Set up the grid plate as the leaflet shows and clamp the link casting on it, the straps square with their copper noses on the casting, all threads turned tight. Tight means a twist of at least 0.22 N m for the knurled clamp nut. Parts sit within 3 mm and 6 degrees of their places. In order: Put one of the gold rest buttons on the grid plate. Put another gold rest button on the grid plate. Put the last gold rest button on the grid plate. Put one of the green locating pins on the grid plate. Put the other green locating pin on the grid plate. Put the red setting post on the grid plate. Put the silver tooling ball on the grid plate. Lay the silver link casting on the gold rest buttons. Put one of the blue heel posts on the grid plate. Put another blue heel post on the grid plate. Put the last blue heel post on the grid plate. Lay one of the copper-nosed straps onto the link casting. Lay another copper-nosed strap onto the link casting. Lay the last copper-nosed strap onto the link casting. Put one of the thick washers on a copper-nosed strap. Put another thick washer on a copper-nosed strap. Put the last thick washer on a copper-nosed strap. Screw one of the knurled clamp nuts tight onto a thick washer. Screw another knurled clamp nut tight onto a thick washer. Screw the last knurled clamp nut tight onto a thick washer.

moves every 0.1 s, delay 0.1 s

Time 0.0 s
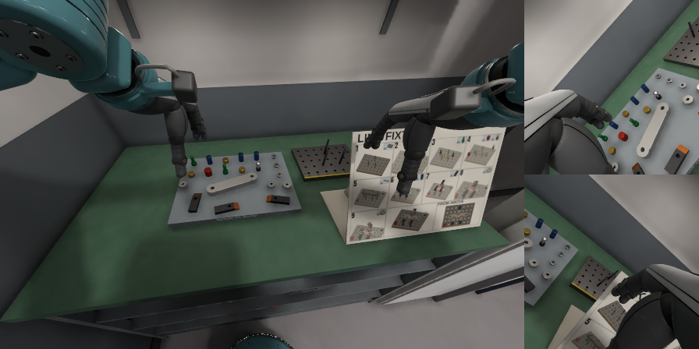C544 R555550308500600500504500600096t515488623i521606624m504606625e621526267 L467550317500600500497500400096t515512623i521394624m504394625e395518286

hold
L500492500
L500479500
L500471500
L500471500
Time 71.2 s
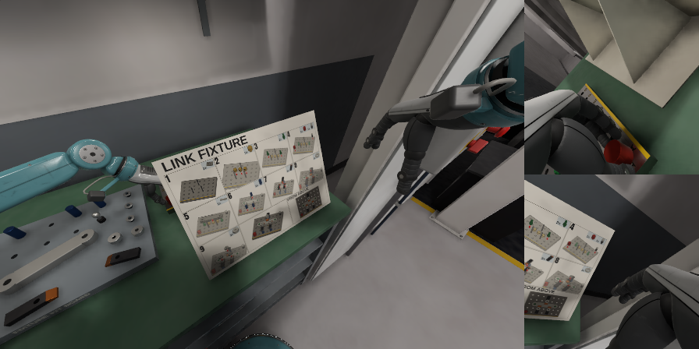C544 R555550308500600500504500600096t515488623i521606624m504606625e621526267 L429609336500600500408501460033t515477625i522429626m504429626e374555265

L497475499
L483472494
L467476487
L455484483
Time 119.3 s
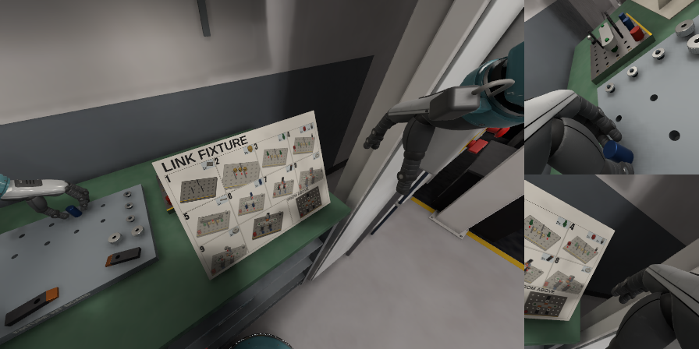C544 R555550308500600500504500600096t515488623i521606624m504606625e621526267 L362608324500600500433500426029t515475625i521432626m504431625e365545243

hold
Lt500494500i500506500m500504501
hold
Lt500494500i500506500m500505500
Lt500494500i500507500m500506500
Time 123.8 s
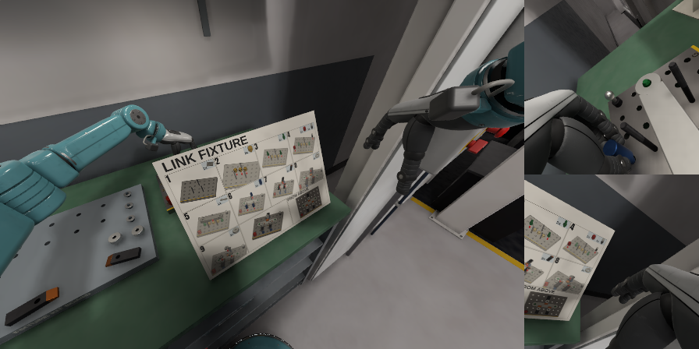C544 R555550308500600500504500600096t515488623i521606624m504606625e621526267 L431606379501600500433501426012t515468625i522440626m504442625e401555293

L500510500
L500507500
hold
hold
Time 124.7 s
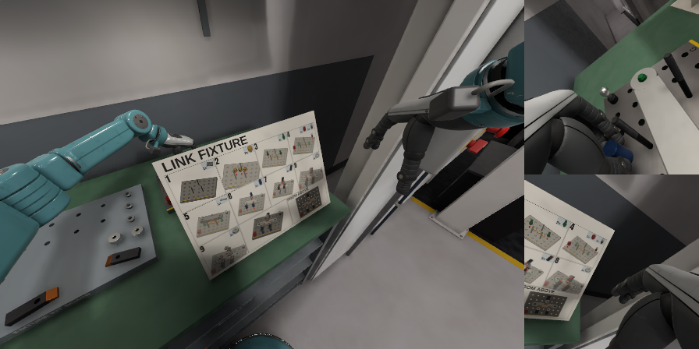C544 R555550308500600500504500600096t515488623i521606624m504606625e621526267 L431609379501600500433501426015t515470625i522439626m504441625e402557293

Lt500502500i500497500m500497500
Lt500507500i500492500m500491500
Lt500510500i500489500m500487500
Lt500508499i500491499
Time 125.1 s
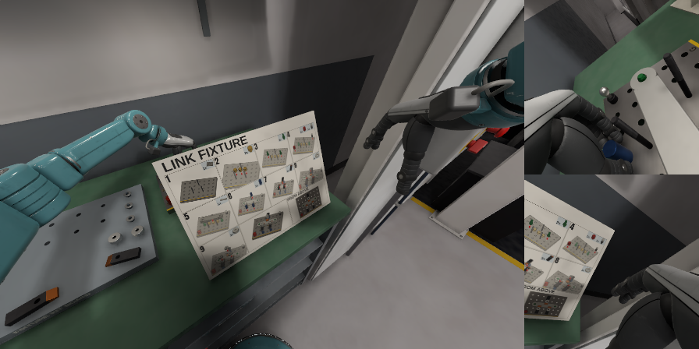C544 R555550308500600500504500600096t515488623i521606624m504606625e621526267 L431609379501600500433501426026t515474625i522433626m504435625e402557293

hold
hold
hold
L500493500
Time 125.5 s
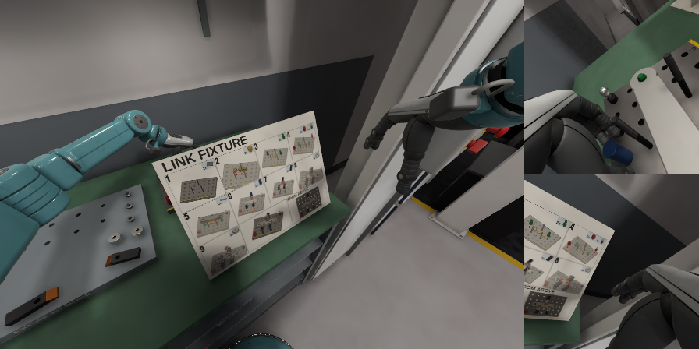C544 R555550308500600500504500600096t515488623i521606624m504606625e621526267 L431609379501600500433501426039t515480624i522426625m504426625e402557293

L500480500
L499467497500502500500
L498459491500506500500
L497463483500511500500e486483493
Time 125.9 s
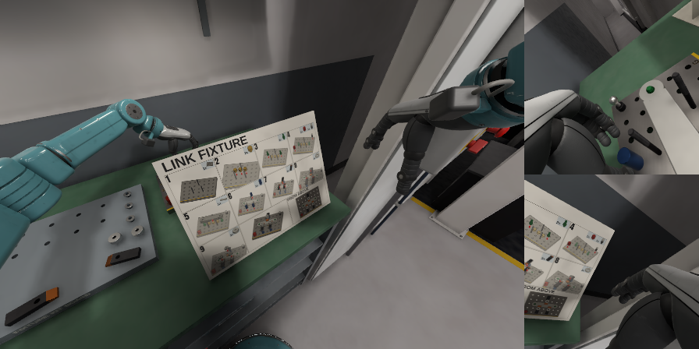C544 R555550308500600500504500600096t515488623i521606624m504606625e621526267 L431599378501600500431501427039t515480624i522426625m504426625e400553293

L496476476500515500500e483489490
L495489471499518500500
L494496469499519500500
L494499469499520500500
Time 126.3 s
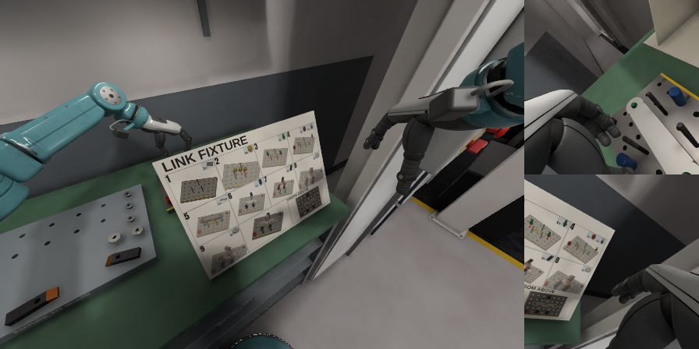C544 R555550308500600500504500600096t515488623i521606624m504606625e621526267 L429590368501600500417501445039t515480624i522426625m504426625e393549289

L494501469500520500500
L495502470500519500500
L495503470499519500500
L495503470499519500500
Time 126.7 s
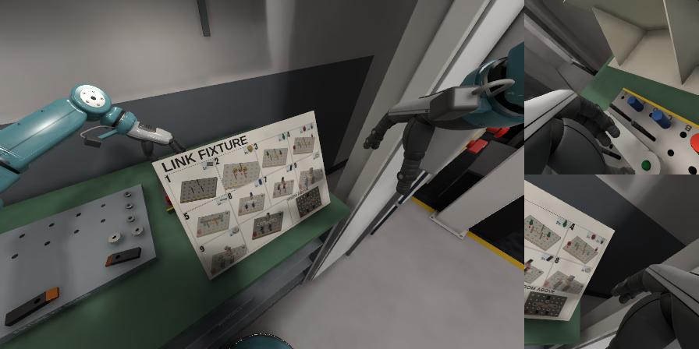C544 R555550308500600500504500600096t515488623i521606624m504606625e621526267 L426590353501600500404501474039t515480624i522426625m504426625e386551282

L494503470499519500500
L494503470499520500500e491500489
L494503470499520500500e491498489
L495503470499519500500
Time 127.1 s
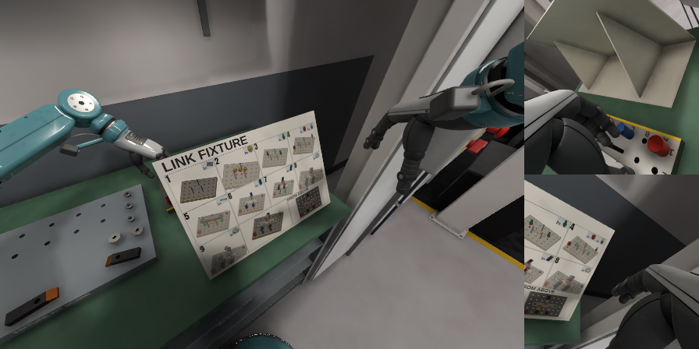C544 R555550308500600500504500600096t515488623i521606624m504606625e621526267 L424591341500600500400500502039t515480624i522426625m504426625e382551277

L495503469499519500500
L494503469500519500500
L494502470500519500500
L495502470499519500500
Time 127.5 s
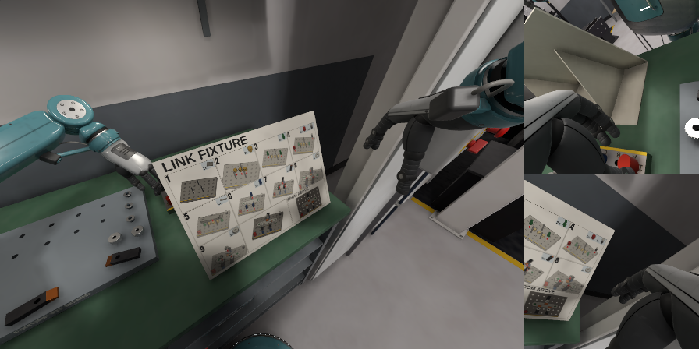C544 R555550308500600500504500600096t515488623i521606624m504606625e621526267 L422592329500600500404500526039t515480624i522426625m504426625e379551273

L495502470499519500500
L494503470500519500500
L494503470500519500500
L494503470499519500500
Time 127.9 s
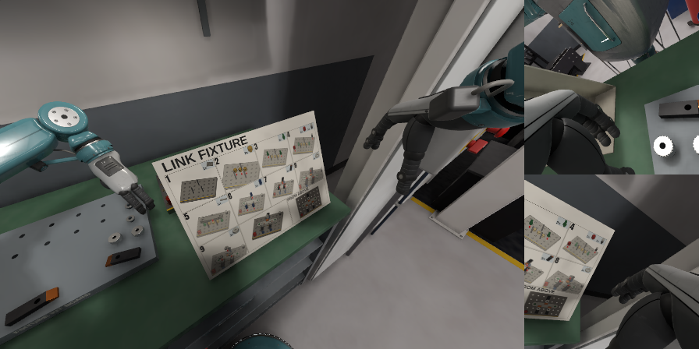C544 R555550308500600500504500600096t515488623i521606624m504606625e621526267 L419593315500600501417500555039t515480624i522426625m504426625e375551267

L495503470499519500500
L495504470500519500500e493495488
L494505470500519500500
L494509470500519500500
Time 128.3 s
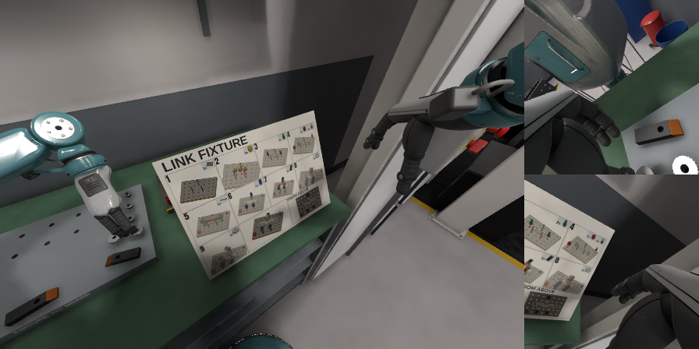C544 R555550308500600500504500600096t515488623i521606624m504606625e621526267 L417595303500600501433500574039t515480624i522426625m504426625e372550263

L495514471499518500500
L496520477499514501500
L498525489
L499522498500502500500
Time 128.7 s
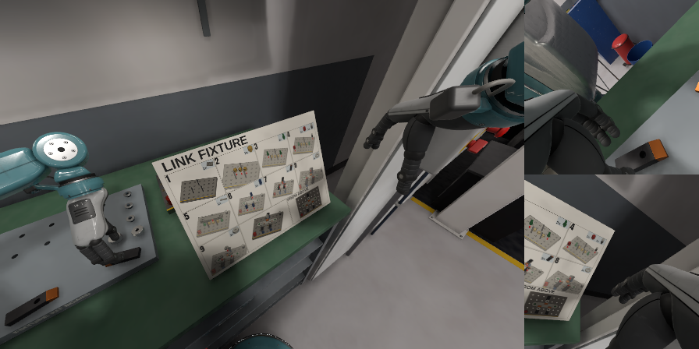C544 R555550308500600500504500600096t515488623i521606624m504606625e621526267 L415603293499600500451499587039t515480624i522426625m504426625e370551257

L500511500
L500502500
hold
hold
L500505501t501498500i499500500m501501500
